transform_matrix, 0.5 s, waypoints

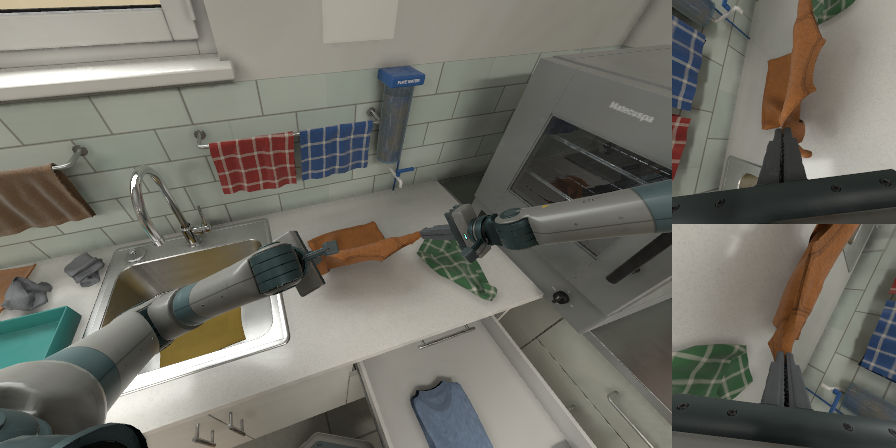R 690 -180 1064, 53 49 -69, 43 55 72, 2. L 540 120 1084, 66 -8 -75, -63 -59 -50, 2. Base. Head 8 45. Camera 136 10 1628, 70 10 -71, 14 -99 0
right matrix: -0.732 0.427 0.531 0.690 0.676 0.552 0.488 -0.180 -0.085 0.716 -0.693 1.064; gripper: 0.002
left matrix: 0.399 -0.634 0.662 0.540 -0.803 -0.590 -0.081 0.120 0.442 -0.499 -0.745 1.084; gripper: 0.002
base: 0.000 0.000 0.000
head: 0.139 0.784

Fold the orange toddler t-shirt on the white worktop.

right matrix: -0.733 0.431 0.526 0.679 0.676 0.554 0.487 -0.186 -0.081 0.712 -0.697 1.055; gripper: 0.005
left matrix: 0.403 -0.640 0.654 0.527 -0.803 -0.591 -0.083 0.114 0.439 -0.492 -0.752 1.075; gripper: 0.000
